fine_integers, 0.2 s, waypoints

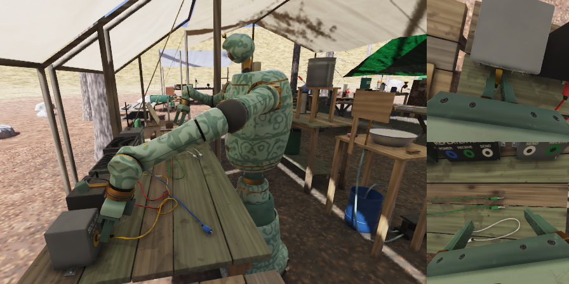R 394 -324 183, 37 11 -92, 24 -97 -2, 110. L 620 503 54, 38 0 -92, 0 -100 0, 13. Base. Camera 429 1016 447, -19 -94 -29, -98 20 -1
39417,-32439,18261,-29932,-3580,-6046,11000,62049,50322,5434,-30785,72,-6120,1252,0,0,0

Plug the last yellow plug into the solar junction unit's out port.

39665,-32398,18214,-29943,-3583,-6015,11000,63257,50370,5386,-30813,145,-6386,0,8,6,-7
